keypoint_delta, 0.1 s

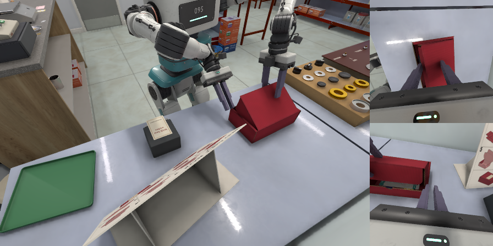R 175 513 575, 36 62 -70, -89 2 -45, 15. L 356 473 621, 10 98 -20, 45 -22 -87, 59. Base. Camera 603, -2 73 69, 100 3 0

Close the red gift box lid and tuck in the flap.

R501503499502501502494501498 L493516512509488487515499476 B500500500
